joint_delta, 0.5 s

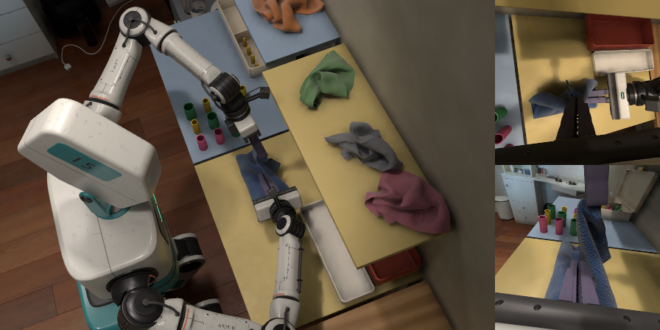R joints 64 30 -88 93 113 -30 -54, 450 103 64, 2 87 -48, 100 -3 0, 5. L joints 116 47 -109 115 -77 63 -113, 456 117 192, 20 -30 -93, 1 -95 31, 3. Torso joints 302. Base. Camera 267 -600 1515, 9 46 -88, 93 -35 -9

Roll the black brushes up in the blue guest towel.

R466501525487520498452501 L498532493543533492491497 B500500500
